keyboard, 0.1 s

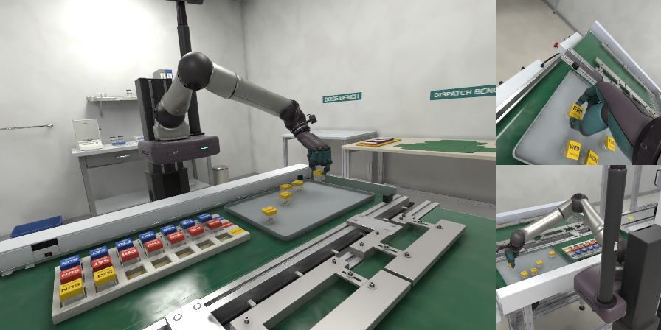R 227 210 819, 0 100 0, 62 0 -78, 13, tips 15 27 124, 15 67 125, 7 44 66, -10 41 58, -21 40 53. Base. Camera 286, -2 21 98, 100 8 0

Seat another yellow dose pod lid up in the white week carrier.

> a18 r1 s17 x13
